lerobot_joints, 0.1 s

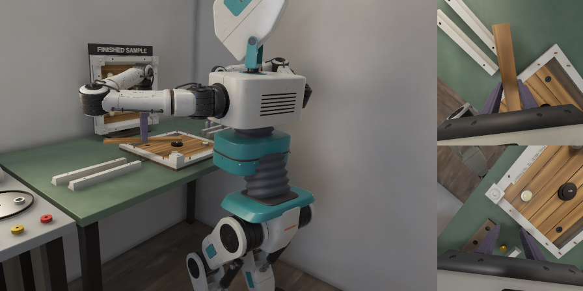R joints 109 34 -104 104 -75 83 109, 437 -127 98, 0 0 -100, 66 75 0, 56. L joints 87 65 -74 121 -84 102 -53, 379 281 110, 0 0 -100, 94 -33 0, 41. Torso joints 280. Base. Camera -766 795 476, 75 -59 -30, -60 -80 6
{"right_j1.pos": 109.4, "right_j2.pos": 33.6, "right_j3.pos": -104.4, "right_j4.pos": 104.2, "right_j5.pos": -75.2, "right_j6.pos": 82.8, "right_j7.pos": 108.8, "right_grip.pos": 44, "left_j1.pos": 87.1, "left_j2.pos": 64.7, "left_j3.pos": -73.7, "left_j4.pos": 120.7, "left_j5.pos": -84.1, "left_j6.pos": 102.3, "left_j7.pos": -53.0, "left_grip.pos": 32, "t1.pos": 279.7, "forward.pos": 0.0, "left.pos": 0.0, "turn_left.pos": 0.0}

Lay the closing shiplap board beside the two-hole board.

{"right_j1.pos": 110.0, "right_j2.pos": 38.4, "right_j3.pos": -104.2, "right_j4.pos": 105.2, "right_j5.pos": -75.3, "right_j6.pos": 84.5, "right_j7.pos": 102.3, "right_grip.pos": 44, "left_j1.pos": 88.1, "left_j2.pos": 58.3, "left_j3.pos": -73.8, "left_j4.pos": 115.1, "left_j5.pos": -84.8, "left_j6.pos": 103.5, "left_j7.pos": -47.7, "left_grip.pos": 26, "t1.pos": 279.7, "forward.pos": 0.0, "left.pos": 0.0, "turn_left.pos": 0.0}
